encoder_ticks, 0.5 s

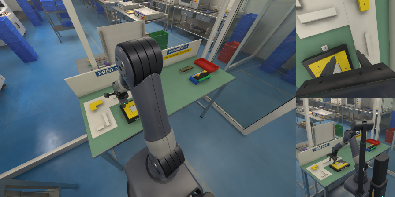R joints -4 31 102 0 27 -86, 518 29 87, 33 2 -94, 95 -1 33, 65. Torso joints 474. Base. Camera 7 114 692, 56 -33 -76, -51 -86 0
2006,2403,3213,2044,2358,1073,65,474,0,0,2048

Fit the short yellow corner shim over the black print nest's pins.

1907,2519,3016,2048,2421,1164,65,474,0,0,2048
